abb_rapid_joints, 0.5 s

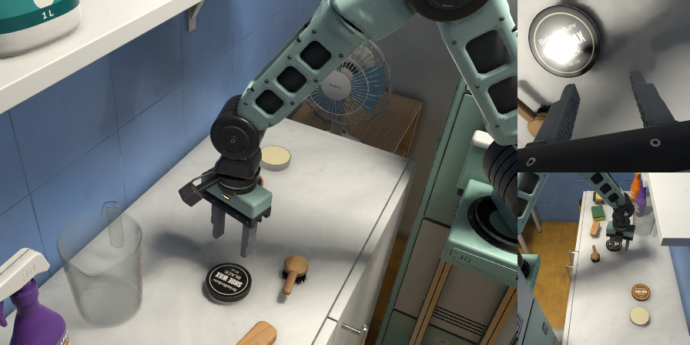R joints 55 31 -12 115 13 34 -63, 422 -525 60, 3 -1 -100, -22 -97 0, 53. Torso joints 652. Camera 1009 -213 725, -71 -33 -61, -46 88 6
MoveAbsJ [55.0,30.8,-11.6,115.5,13.5,33.8,-63.3], vmax, fine, tool0;
g_MoveTo 53.5;
Set_torso [652.0];

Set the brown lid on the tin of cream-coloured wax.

MoveAbsJ [72.5,32.0,-10.8,113.4,13.2,35.3,-79.7], vmax, fine, tool0;
g_MoveTo 99.7;
